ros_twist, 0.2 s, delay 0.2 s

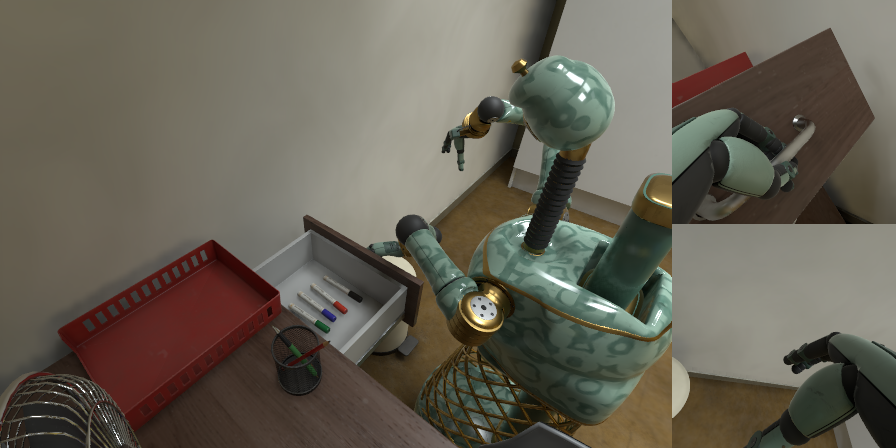R 349 -214 304, 0 0 -100, 81 -59 0, 81, tips 13 -10 103, 18 89 104, 3 90 105. L 439 39 39, 49 23 -84, -41 -79 -45, 0, tips 14 -44 100, 16 -50 104, 4 -34 100. Camera -30 650 819, 53 -55 -64, -74 -68 -3

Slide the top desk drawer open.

right_twist: {linear: {x: 0.000, y: 0.000, z: 0.000}, angular: {x: 0.00, y: 0.00, z: 0.00}}
right_gripper: {position: 0.081}
right_thumb: {thumb_x: 0.000, thumb_y: 0.000, thumb_z: 0.000}
right_index: {index_x: 0.000, index_y: 0.000, index_z: 0.000}
right_middle: {middle_x: 0.000, middle_y: 0.000, middle_z: 0.000}
left_twist: {linear: {x: -0.004, y: -0.001, z: -0.001}, angular: {x: 0.00, y: 0.00, z: 0.00}}
left_gripper: {position: 0.000}
left_thumb: {thumb_x: -0.012, thumb_y: 0.046, thumb_z: 0.049}
left_index: {index_x: -0.001, index_y: -0.047, index_z: 0.033}
left_middle: {middle_x: 0.003, middle_y: -0.007, middle_z: 0.006}
